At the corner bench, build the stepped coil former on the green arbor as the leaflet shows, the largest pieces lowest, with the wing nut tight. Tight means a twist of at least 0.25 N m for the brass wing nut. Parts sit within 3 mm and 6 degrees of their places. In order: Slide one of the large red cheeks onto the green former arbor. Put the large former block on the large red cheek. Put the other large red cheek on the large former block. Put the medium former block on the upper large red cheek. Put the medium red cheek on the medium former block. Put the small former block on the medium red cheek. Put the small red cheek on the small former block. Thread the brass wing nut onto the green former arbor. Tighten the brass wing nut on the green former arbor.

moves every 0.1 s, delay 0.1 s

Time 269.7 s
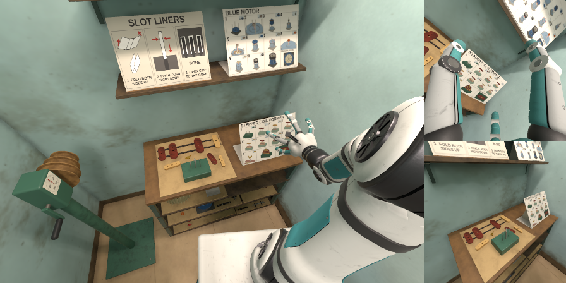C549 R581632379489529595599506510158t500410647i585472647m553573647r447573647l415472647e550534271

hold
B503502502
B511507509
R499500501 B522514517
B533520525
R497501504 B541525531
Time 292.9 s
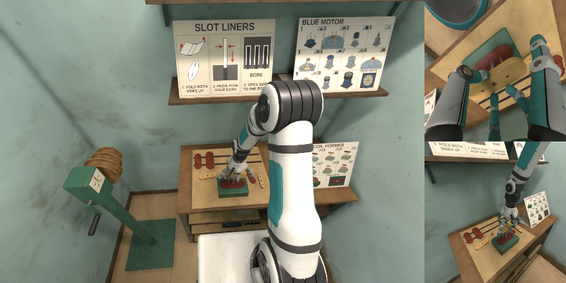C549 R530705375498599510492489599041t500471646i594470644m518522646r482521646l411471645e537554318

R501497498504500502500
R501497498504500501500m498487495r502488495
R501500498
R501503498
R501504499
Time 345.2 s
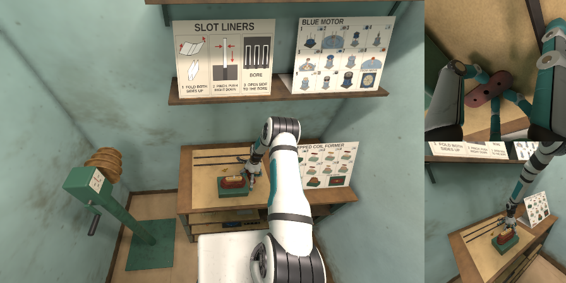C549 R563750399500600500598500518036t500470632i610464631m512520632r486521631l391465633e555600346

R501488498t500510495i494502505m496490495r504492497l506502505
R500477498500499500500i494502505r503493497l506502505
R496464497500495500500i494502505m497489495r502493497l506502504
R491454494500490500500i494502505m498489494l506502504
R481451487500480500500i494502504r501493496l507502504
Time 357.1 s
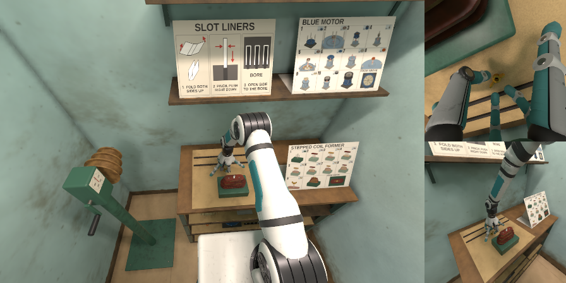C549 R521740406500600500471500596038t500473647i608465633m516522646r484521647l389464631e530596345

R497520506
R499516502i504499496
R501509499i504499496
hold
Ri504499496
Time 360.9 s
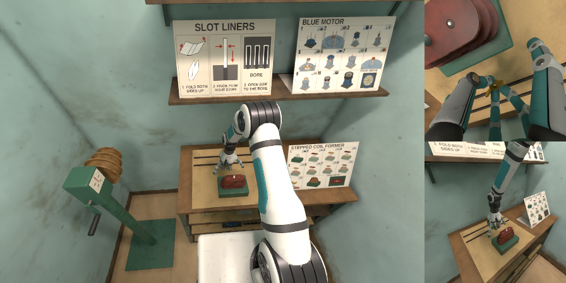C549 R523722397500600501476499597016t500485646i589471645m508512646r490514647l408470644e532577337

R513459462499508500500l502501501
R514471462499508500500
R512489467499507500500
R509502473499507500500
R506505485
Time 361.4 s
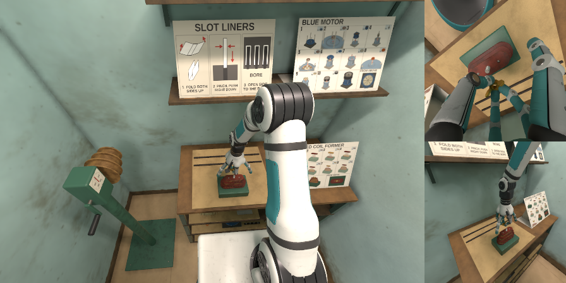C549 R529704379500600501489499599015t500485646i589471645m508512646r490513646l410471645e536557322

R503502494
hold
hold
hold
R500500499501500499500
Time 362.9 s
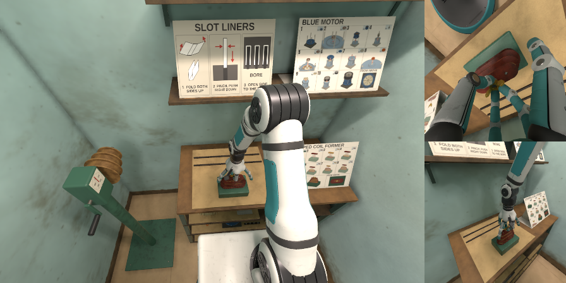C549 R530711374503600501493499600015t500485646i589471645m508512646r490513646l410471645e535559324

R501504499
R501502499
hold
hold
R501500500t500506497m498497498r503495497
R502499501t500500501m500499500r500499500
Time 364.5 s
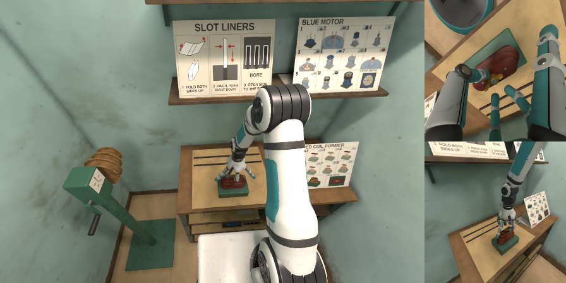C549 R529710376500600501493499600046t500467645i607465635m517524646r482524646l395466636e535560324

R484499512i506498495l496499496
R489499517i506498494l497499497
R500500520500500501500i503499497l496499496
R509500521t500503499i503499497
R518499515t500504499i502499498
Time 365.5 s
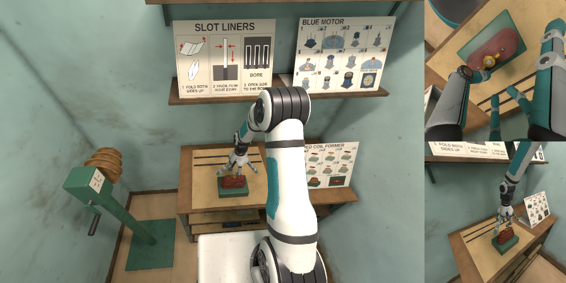C549 R535710382500600500493500600044t500473645i611464631m519526646r481525646l394466635e539562327

R492500478t500496501
R484500483t500494502
R479500492
R478499502t500495502
R482499512
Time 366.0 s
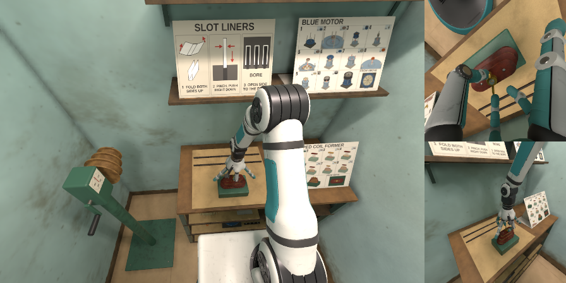C549 R527710377500600500493500600048t500467647i611464631m519526646r481525646l394466635e534560325

R489500519
R499500522
R508499521t500503499
R517499515t500504499
R523499508t500506498
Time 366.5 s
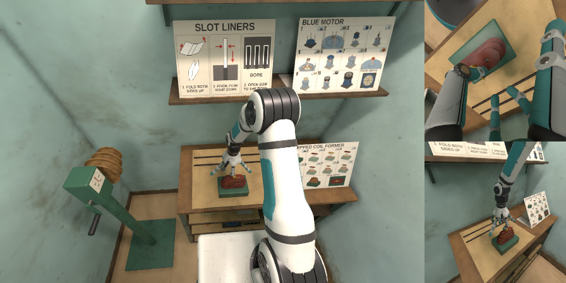C549 R526711386500600500493500600051t500464648i611464631m519526646r481525646l394466635e534564328

R525499497
R523499488t500504499
R514499479t500501500
R504500475t500499501
R493500476t500497501
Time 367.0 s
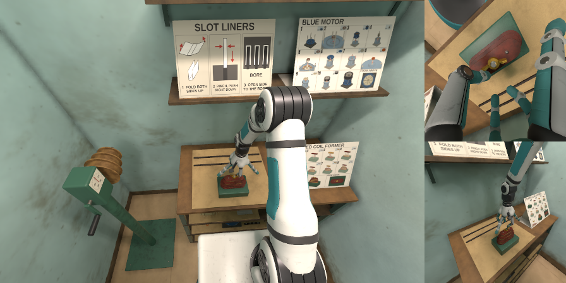C549 R535710380500600500493500600044t500473645i611464631m519526646r481525646l394466635e539561326

R485500482t500495502
R480500491t500494502
R478500501
R481499511t500496501
R487499518
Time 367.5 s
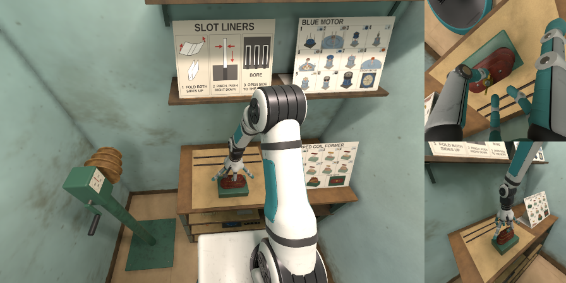C549 R525711378500600500493500600049t500466648i611464631m519526646r481525646l394466635e534561326

R498499522
R508499522t500503499
R517499516t500505498
R523499509t500506498
R524499498t500506498
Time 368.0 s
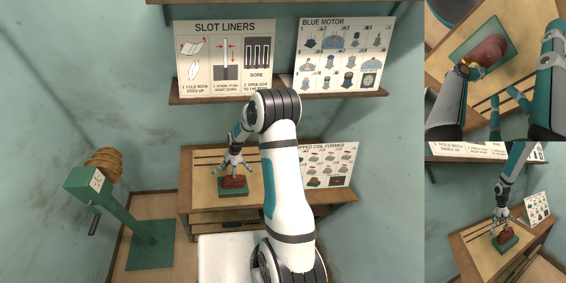C549 R529711387500600500493500600050t500465647i611464631m519526646r481525646l394466635e535564329

R522500488t500505499
R515500479
R506500475t500499501
R495500477t500496501
R486500482t500495502
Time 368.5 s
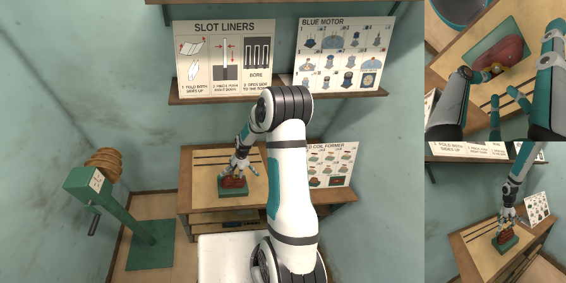C549 R534711378500600501493499600044t500473645i611464631m519526646r481525646l394466635e538561326

R480500490t500494502
R478499499
R480499510t500496501
R486499518
R497500522
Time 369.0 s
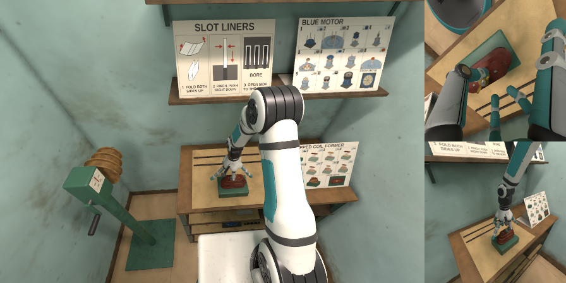C549 R525711380500600500493500600050t500465648i611464630m519526646r481525646l394466635e533562327

R507499522t500502499
R516499517t500504499
R522499510t500506498
R524499499
R523499489t500505499
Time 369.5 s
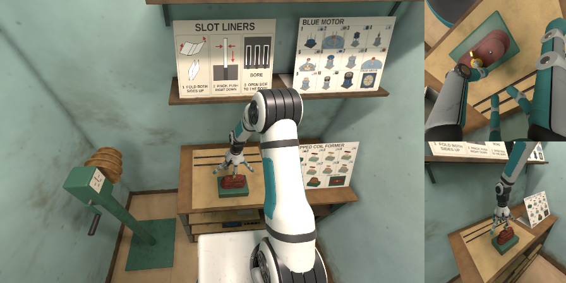C549 R531711387500600500493500600048t500468647i611464630m519526646r481525646l394466635e536565329

R516500480
R507500475t500499501
R495500477t500497501
R486500482t500495502
R481500491t500495502
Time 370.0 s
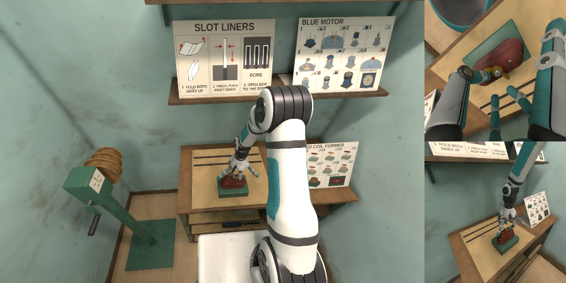C549 R532711377500600500493500600045t500472646i612464630m519526646r481525646l394466635e537561326

R481500499t500495501
R487500501t500495501
hold
hold
Rt500501500
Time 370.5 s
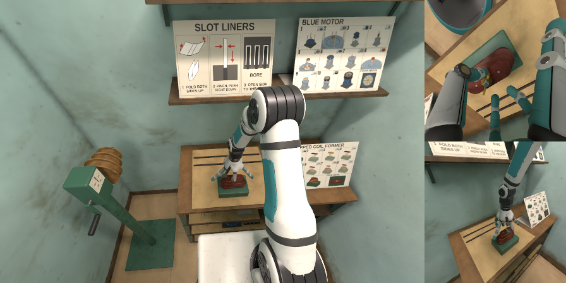C549 R527712377500600500493500600050t500465647i612464630m519526646r481525646l394466635e534561326

R501499500500501500500t500502500
R501499501500506500500
R501499503500512500500t500503499
R501499503500515500500t500504499
R502499503500515500500
R503499503500515500500t500505498
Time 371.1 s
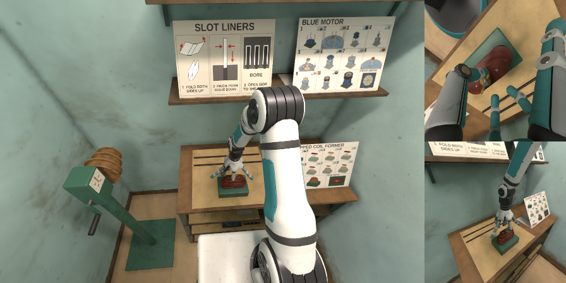C549 R527712378500600500510500600049t500466648i612464630m519526646r481525646l394466635e534561326

R503499503501515500500
R503498503501515500500t500505498
R503498503501515500500t500506498
R503499503501515501500
R504499504501515501500
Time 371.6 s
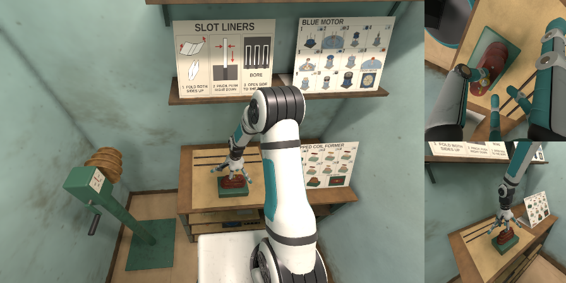C549 R529712379500600500536500593049t500466647i612464630m519526646r481525646l394466635e535562327

R504498504500515500500t500507498
R504498504500515500500
R505498504501515500500
R506498503501515500500t500508497
R506498503501515500500
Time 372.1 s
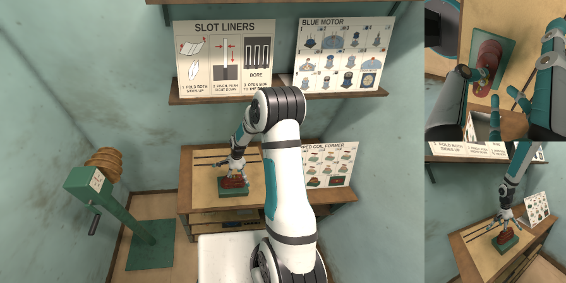C549 R530712380500600500560500580049t500466647i612464630m519526646r481525646l394466635e536562327

R506498503501515500500t500509497
R506498503501515500500
R506499503501515500500t500511496
R507499503501515500500
R507498503501515500500t500512496
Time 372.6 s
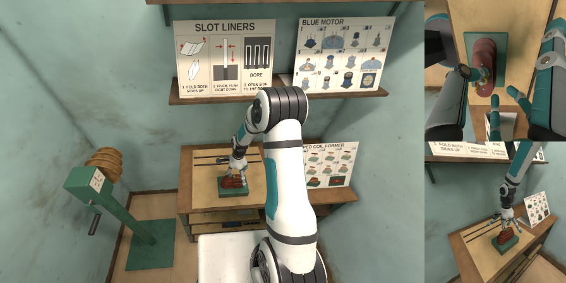C549 R532712381500600500579500561050t500465648i612464630m519526646r481525646l394466635e538562328

R507498502501515500500t500513495
R508498502501515500500t500514495
R508498502501515500500
R509499502501515500500t500515494
R509499501501516500500t500516494
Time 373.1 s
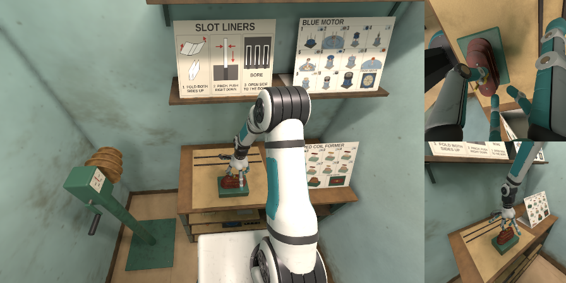C549 R535712380500600499593500538050t500464648i612464630m519526646r481525646l394466635e539562327

R509498501501516500500t500517494
R509498501501515499500t500518493
R510499500501515499500t500519493
R510499499501516500500t500521492
R510498498501517500500
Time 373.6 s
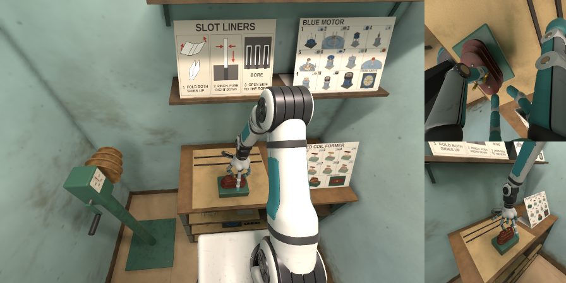C549 R537712379500600500599500511051t500463648i612464630m519526646r481525646l394466635e541561327

R509499497501518499500t500522491
R509499497500518499500t500524490
R508499498500513500500t500525490
R508499500t500526489
hold
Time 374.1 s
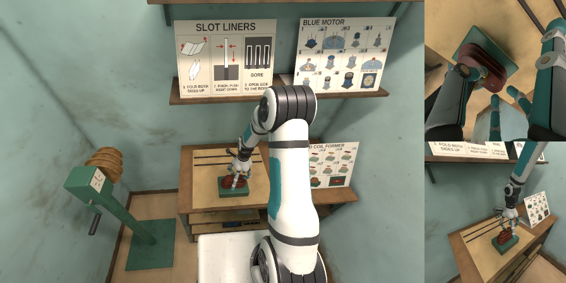C549 R538711377499600499599501485051t500463648i612464630m519526646r481525646l394466635e542561326

Rt500527488
R507498501t500526488m501502500r499502500
R502495502501499499500t500523489m504505500r497505500
R497489503501498499500t500519489m505507500r495508500
R497473502t500513491m507509500r494509500
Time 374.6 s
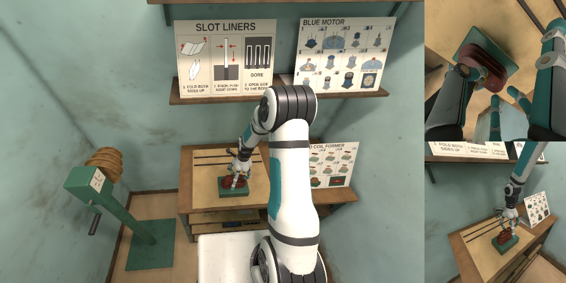C549 R538711377500600500599500486053t500465647i612464630m520527646r480527646l394466635e541560326

R500456501t500505493m507509500r493509500
R500447500506500501500t500483503m507510500r493509500
R496445503513500501500t500473507m506508500r494508500
R493447507519501501500t500477506
R491451510523501502500t500487503
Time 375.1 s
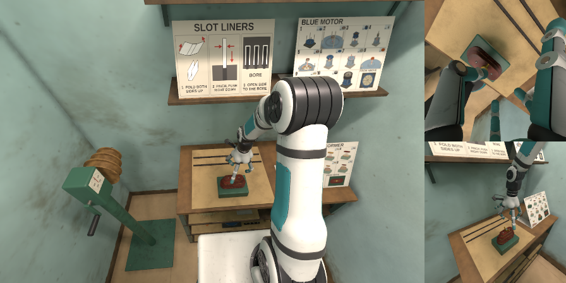C549 R535690379499600510599502487077t500460644i612464630m529540646r471540646l394466635e540547310

R492457510525500503500
R494464509525501503500
R497476506519501502500t500499500
R498487502512500502500
R497493501508500502500
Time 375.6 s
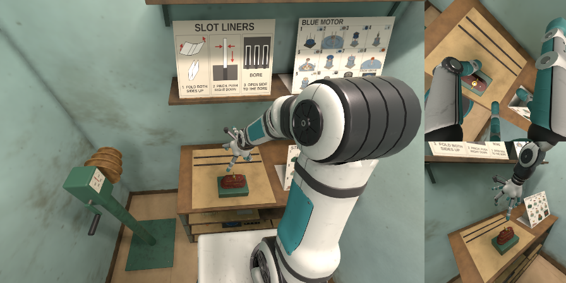C549 R531668386496586551599512488090t500447647i612464630m531543646r469543646l394466635e540537288

R498494501507500502500
R500495500507500501500
R502494500507501500500
R501494500507501500500
R500496500505501500500
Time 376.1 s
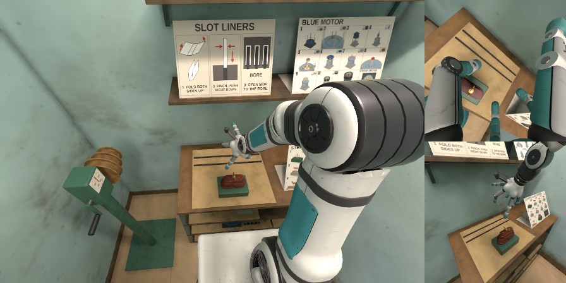C549 R530665386494579560598515490090t500447647i612464630m531543646r469543646l394466635e541536285

R501498499
hold
hold
hold
hold
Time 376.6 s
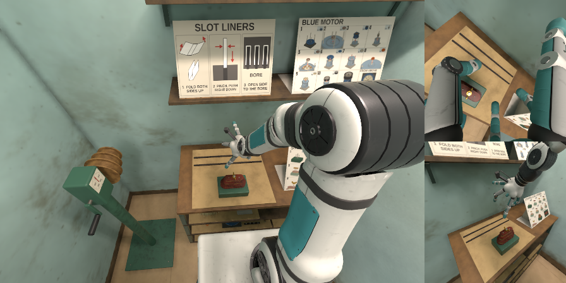C549 R530664387494577564598516490090t500447647i612464630m531543646r469543646l394466635e541536285

hold
hold
hold
hold
hold
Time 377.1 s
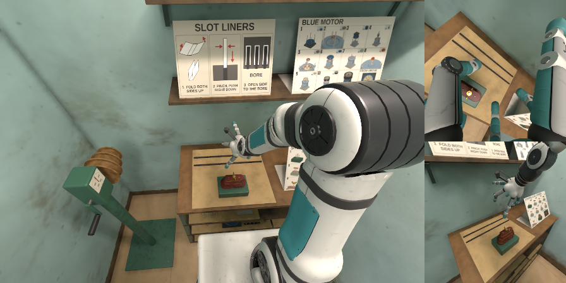C549 R530664387494577564598516490090t500447647i612464630m531543646r469543646l394466635e541536285

done
